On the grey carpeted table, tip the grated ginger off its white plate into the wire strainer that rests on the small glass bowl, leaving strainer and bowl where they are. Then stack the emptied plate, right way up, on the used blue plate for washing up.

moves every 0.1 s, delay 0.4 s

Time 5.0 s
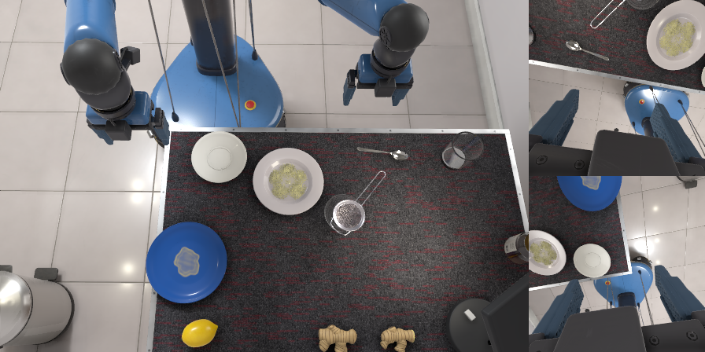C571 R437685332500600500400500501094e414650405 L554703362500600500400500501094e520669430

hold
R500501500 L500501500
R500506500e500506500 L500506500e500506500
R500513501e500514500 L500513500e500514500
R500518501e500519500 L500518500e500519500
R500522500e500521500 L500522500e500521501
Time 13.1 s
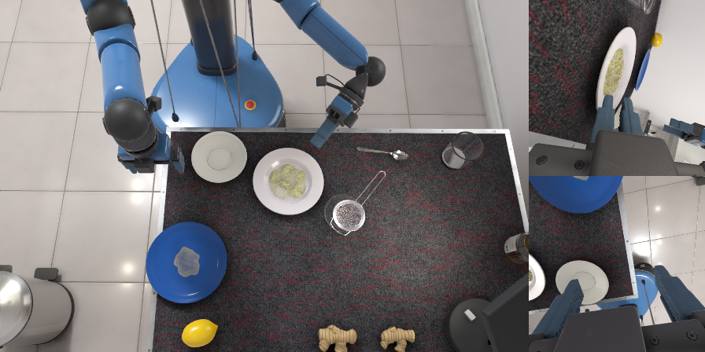C571 R437725332500600500400500501094e414690405 L530756359440538429475407471011e511718457

hold
hold
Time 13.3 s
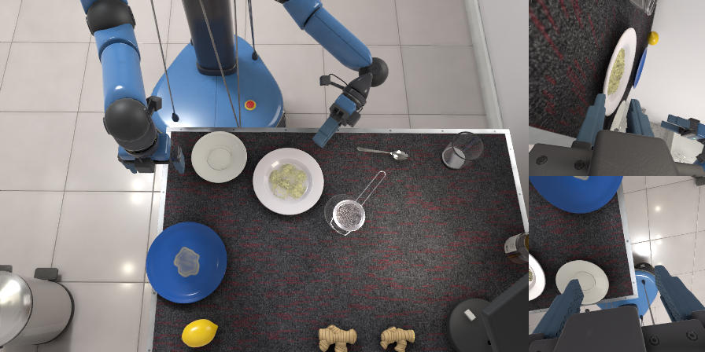C571 R438725332500600500400500501094e414690405 L532758361438533428479406475030e512717457

L498503498501500499500
L496507496
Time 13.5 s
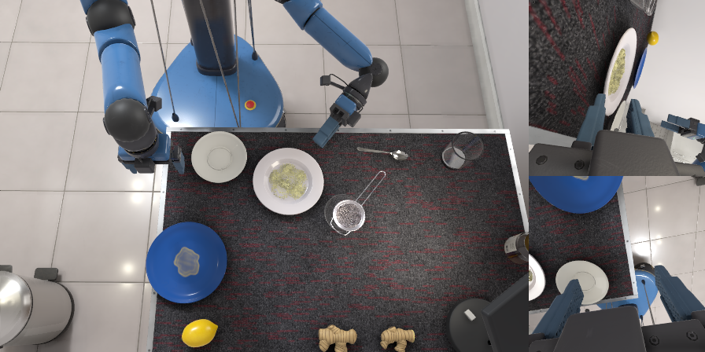C571 R437725332500600500400500501094e414690405 L532758361438533428479406475030e512717456

L495509494
L494510493
L492509491
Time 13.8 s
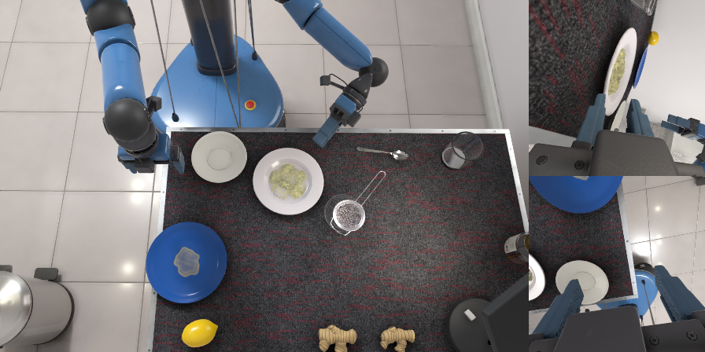C571 R437725332500600500400500501094e414690405 L532758361439533428478406475030e512717456

L491507490
L491504489
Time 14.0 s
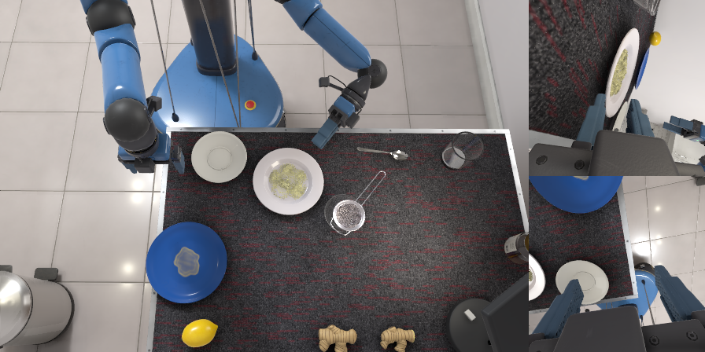C571 R437725332500600500400500501094e414690405 L532759360439534429478406474030e512717456

L490501489
L491500490
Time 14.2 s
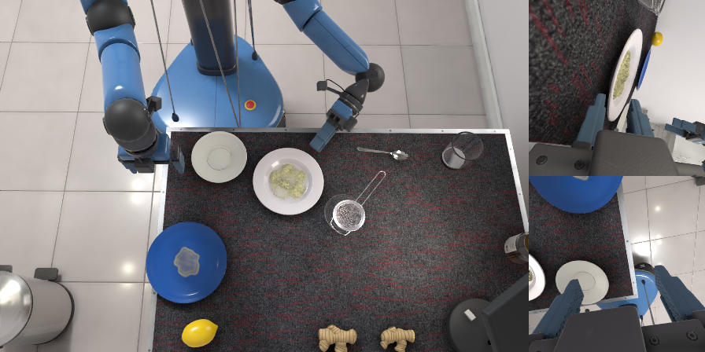C571 R437725332500600500400500501094e414690405 L530762359439534429478406474030e513717455

L493500492
L495500495
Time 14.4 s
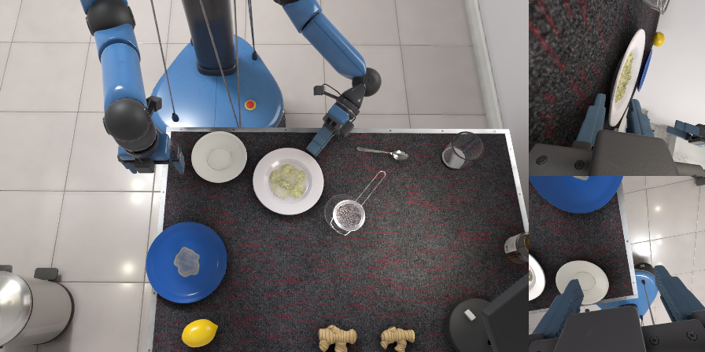C571 R437725332500600500400500501094e414690405 L528763356439534429478406474030e513717454

L497500497
hold
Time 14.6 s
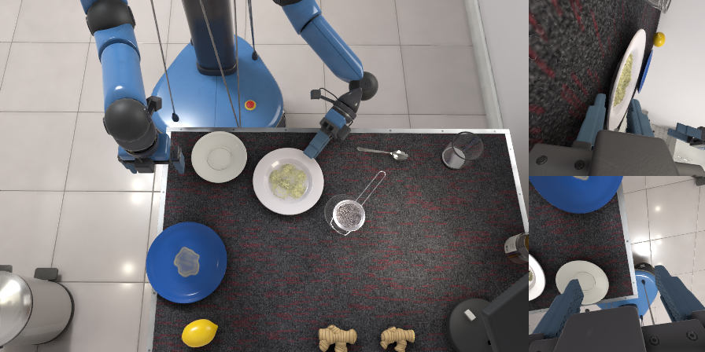C571 R437725332500600500400500501094e414690405 L527764354439534429478406474030e513717453

hold
L500499500500500500470
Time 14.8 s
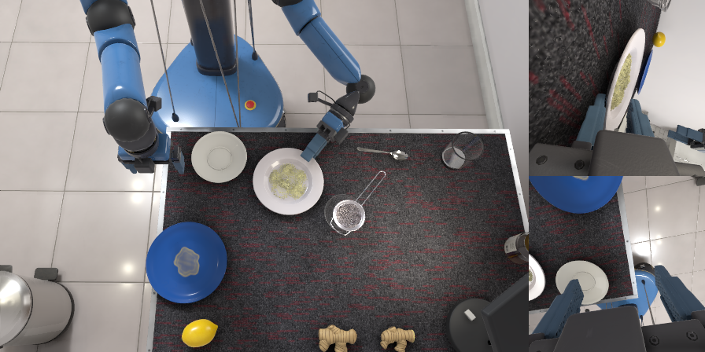C571 R437725332500600500400500501094e414690405 L524764352439534429478406474030e513717453

hold
hold
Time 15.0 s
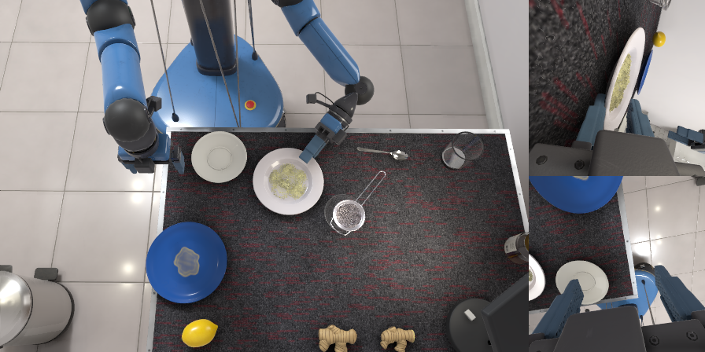C571 R437725332500600500400500501094e414690405 L524764351439534429478406474030e513717452

hold
hold
hold
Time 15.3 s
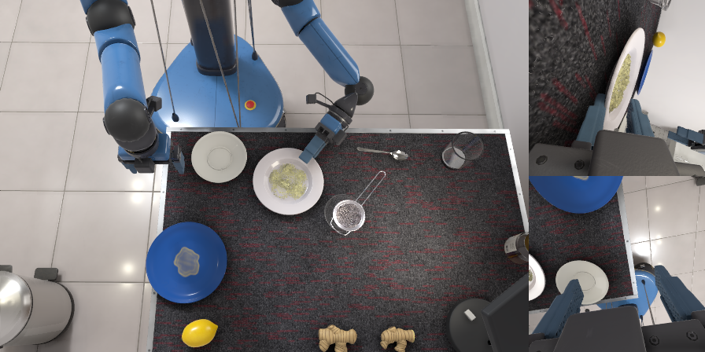C571 R437725332500600500400500501094e414690405 L524764351439535429478406474030e513717452

hold
hold
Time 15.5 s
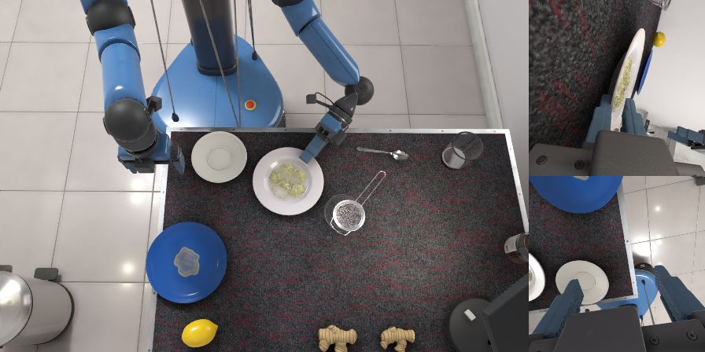C571 R437725332500600500400500501094e414690405 L524764351439535429478406474017e513717452

L500496500
L500491500
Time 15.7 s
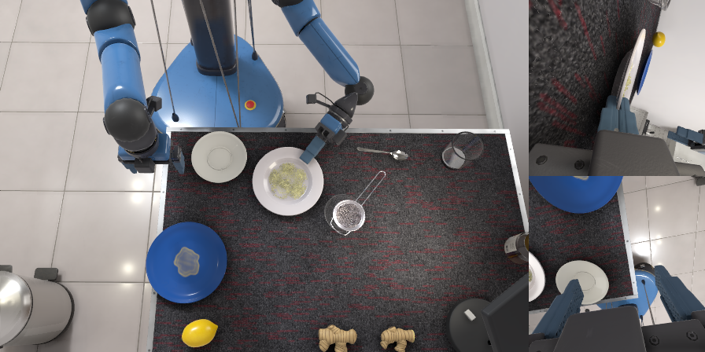C571 R437725332500600500400500501094e414690405 L524764351439534429478406474003e513717452

L501482499500500501500
L503475499501500503500
L508469497503501508500
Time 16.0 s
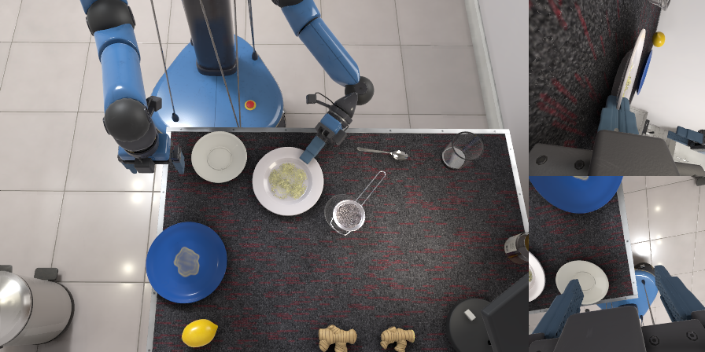C571 R437725332500600500400500501094e414690405 L524764351439534429478406474003e513717452

L513468494505501513500
L518473490506501516500
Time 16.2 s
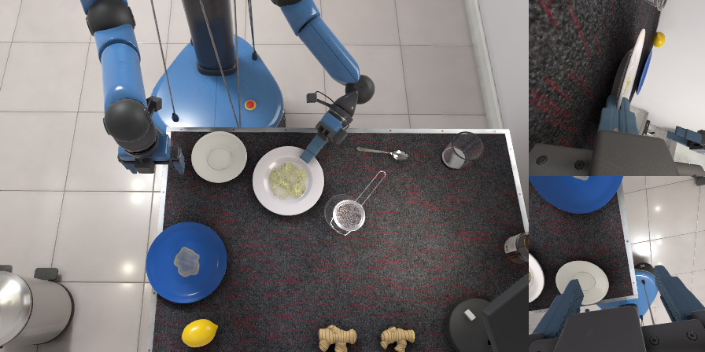C571 R437725332500600500400500501094e414690405 L524761351439536429477407473003e512717453

L521481488507501517500
L525487487507501516500
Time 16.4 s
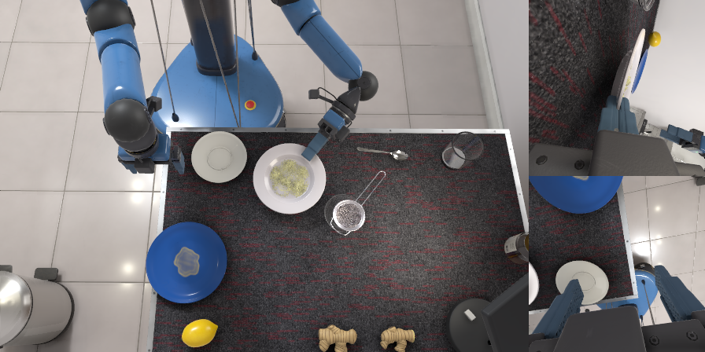C571 R437725332500600500400500501094e414690405 L524757351438536430479407472003e512717453

L527491486506500514500
L524494488504500510500
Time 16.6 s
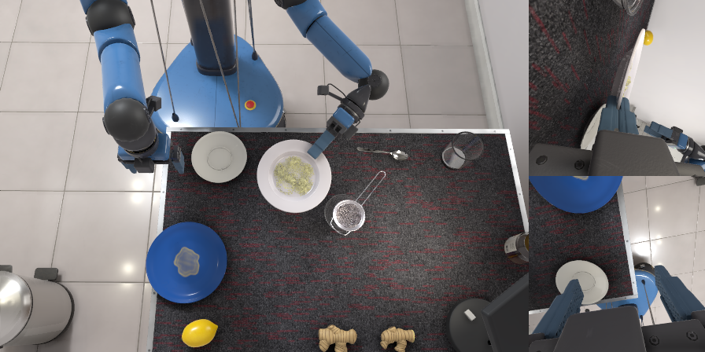C571 R437725332500600500400500501094e414690405 L528749349433532432490406466004e515716450

L516497492502500506500
L508499496
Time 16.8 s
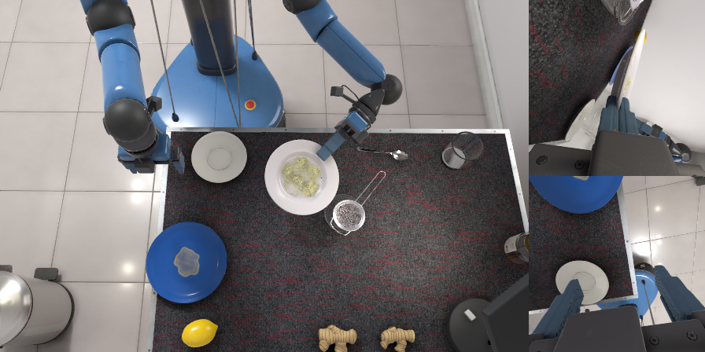C571 R437725332500600500400500501094e414690405 L533745346429527435502408461003e521714444

hold
hold
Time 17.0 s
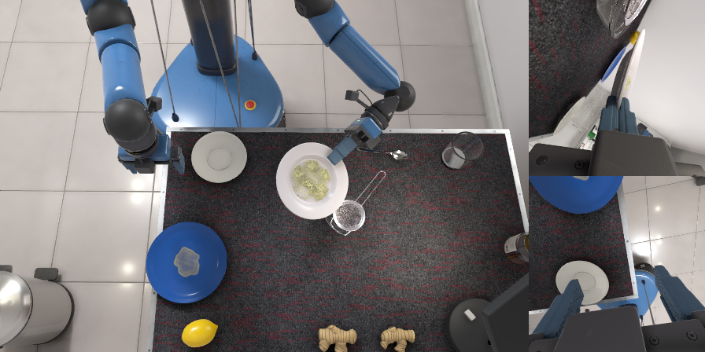C571 R438725332500600500400500501094e414690405 L539744343426522436511410457003e528710438

L499498501
hold
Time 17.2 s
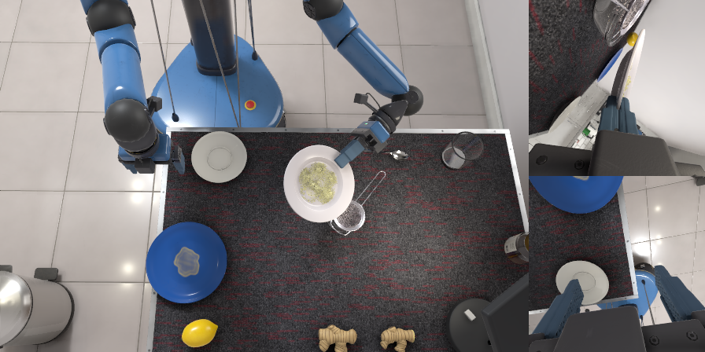C571 R438725332500600500400500501094e414690405 L542744341426521437513412455003e533707434

hold
L500497499502500504500
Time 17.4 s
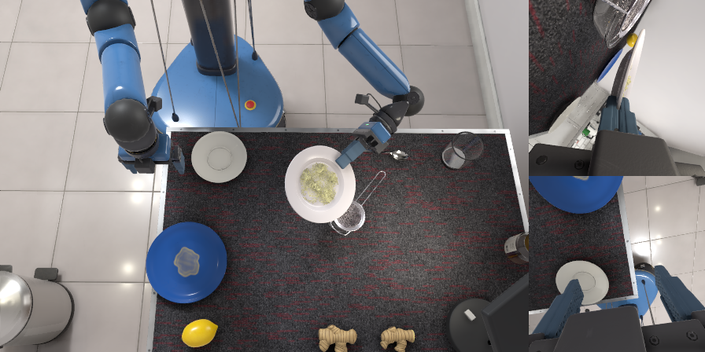C571 R437725332500600500400500501094e414690405 L542744341426521436513412455003e533706433

L500495498505499508500
L501493497508498511500
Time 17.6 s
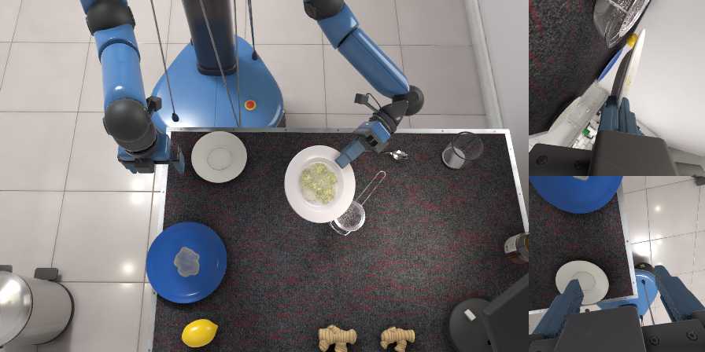C571 R437725332500600500400500501094e414690405 L542744341426521436513412455003e533706434

L501491496510497513500
L501491495510497514500
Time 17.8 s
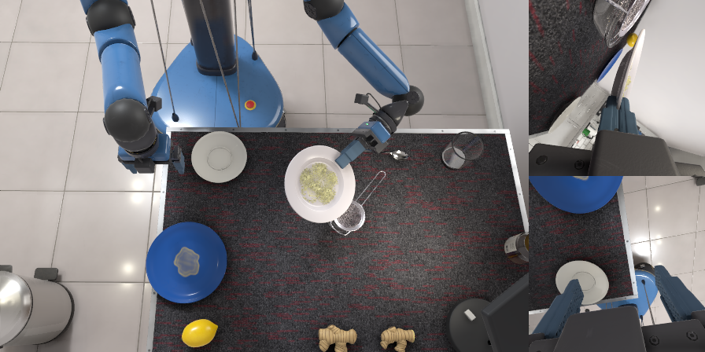C571 R437725332500600500400500501094e414690405 L542744341426521437514412455003e533706434

L502492494510497515500
L503493494509497514500
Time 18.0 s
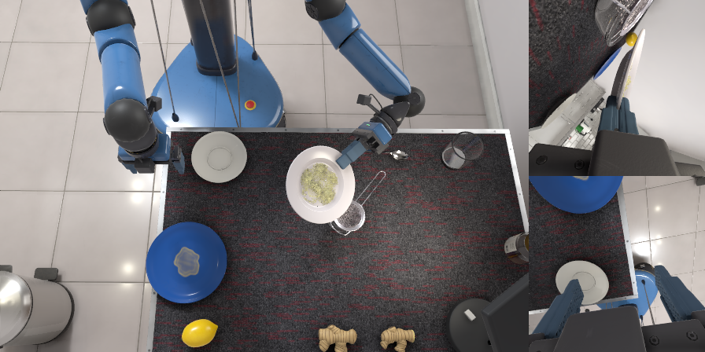C571 R437725332500600500400500501094e414690405 L542743340425519437520416450003e534706433

L503494495508497512500
L503494495507498511500
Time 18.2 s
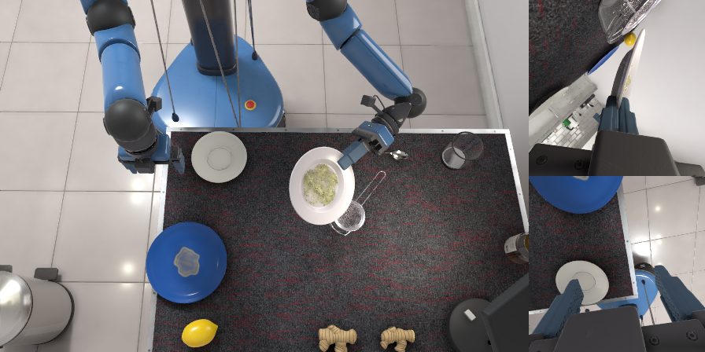C571 R437725332500600500400500501094e414690405 L543741339425517437530423444003e535705432

L503494496506498510500
L502495497505498508500
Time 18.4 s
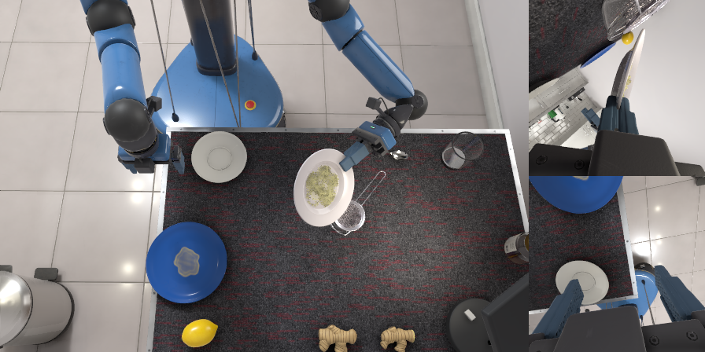C571 R437725332500600500400500501094e414690405 L543740338424515436537429440003e536704430

L502496498504498506500
L502496498503498505500
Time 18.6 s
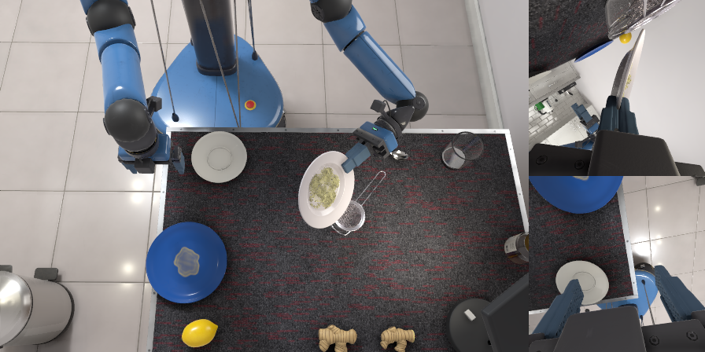C571 R437725332500600500400500501094e414690405 L544739337425512435546439435003e537703429

L502496498502498505500
L502496498502498506500
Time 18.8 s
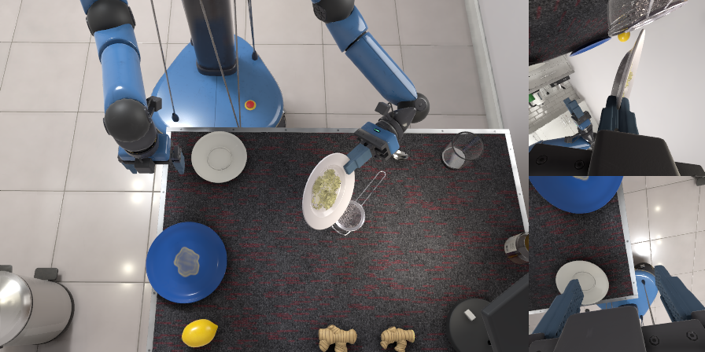C571 R437725332500600500400500501094e414690405 L545738336425510435551446433003e538702428

L503496498503499506500
L503496498503499506500
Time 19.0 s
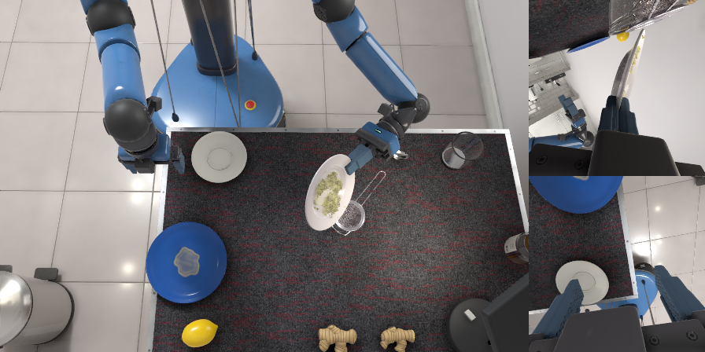C571 R437725332500600500400500501094e414690405 L545737335426509434554451432003e538701428

L502496498503498506500
L502496497502498505500
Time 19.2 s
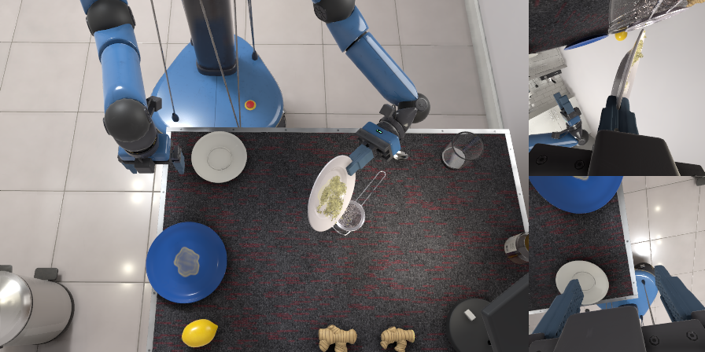C571 R437725332500600500400500501094e414690405 L546737334426508433557454432003e538701428

L502496498502498505500
L503496498502498506500
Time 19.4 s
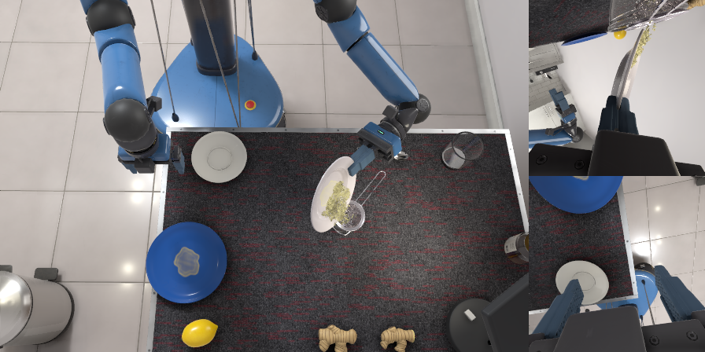C571 R437725332500600500400500501094e414690405 L546736334426507433559459431003e539701427

L503497498502499506500
L503497498503499506500
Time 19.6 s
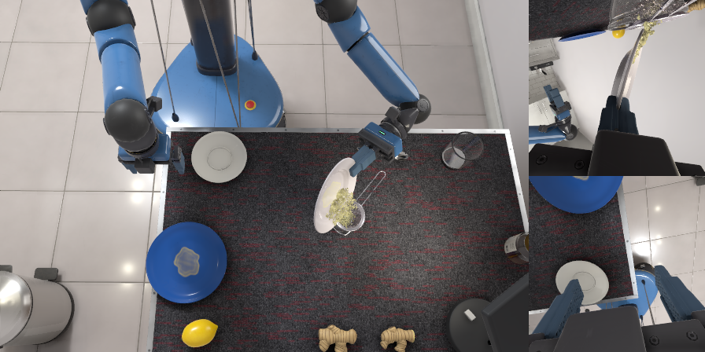C571 R438725332500600500400500501094e414690405 L547736333427506432562462431003e539700427

L503497498503498505500
L503497498502498506500
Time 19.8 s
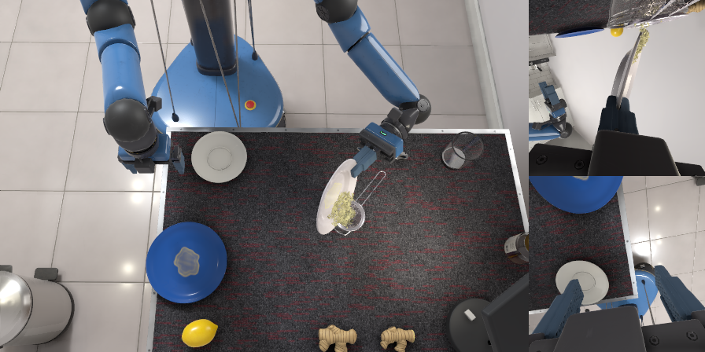C571 R437725332500600500400500501094e414690405 L548735332428504430565467431003e539700427

L504496498503498507500
L505495497504497508500
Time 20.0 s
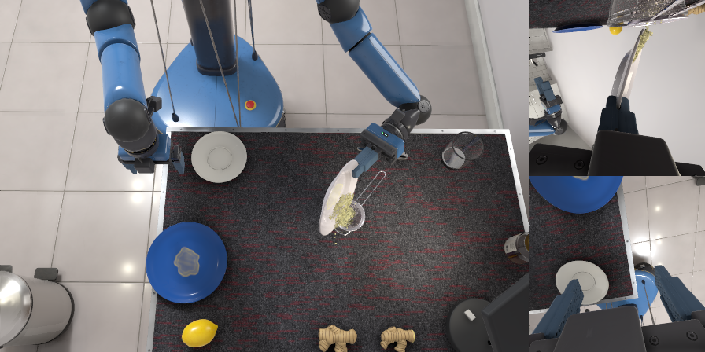C571 R437725332500600500400500501094e414690405 L548735332429503430567472431003e540699426

L507495495504497509500
L508495495504497510500
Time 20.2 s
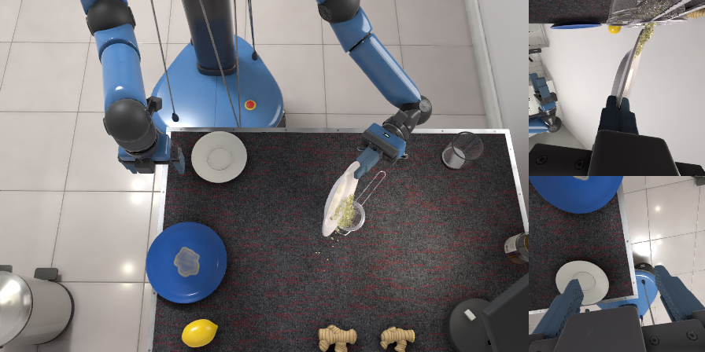C571 R438725332500600500400500501094e414690405 L549734331429502429568475431003e540699426

L509494495505496511500
L509495496506495513500
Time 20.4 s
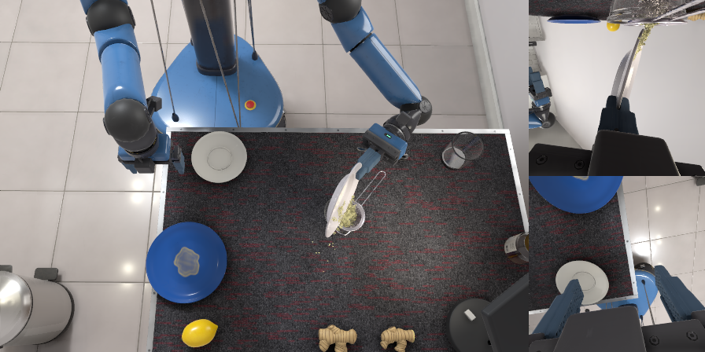C571 R437725332500600500400500501094e414690405 L550734330431501428571482432003e541698425

L510495495506494515500
L511497496506494516500
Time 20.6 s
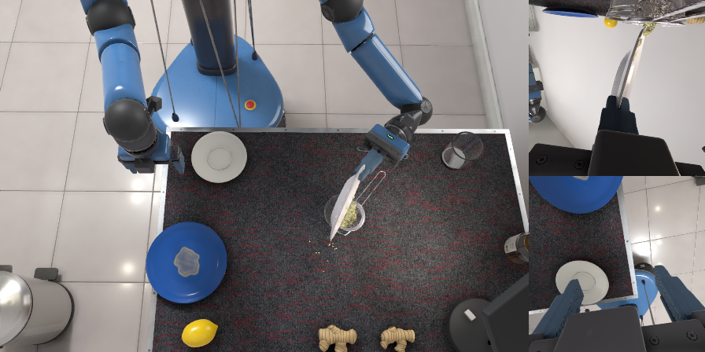C571 R437725332500600500400500501094e414690405 L551733330432499426573488433003e542697424

L511497496505494515500
L509498498504494512500
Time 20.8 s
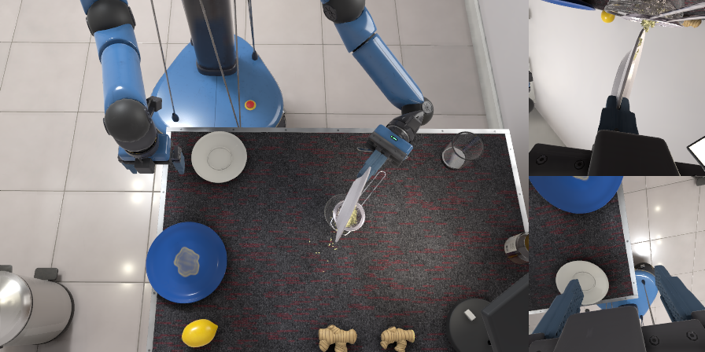C571 R438725332500600500400500501094e414690405 L554732328436496424576500436003e543697424

L505499499502496509500
L502498500500498505500
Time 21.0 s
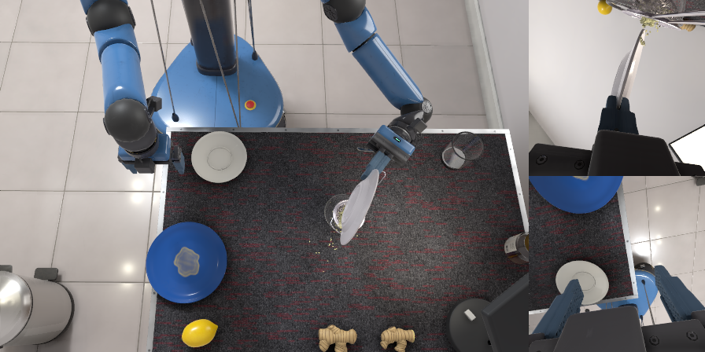C571 R437725332500600500400500501094e414690405 L556732327440493420579513440003e543696424

hold
hold
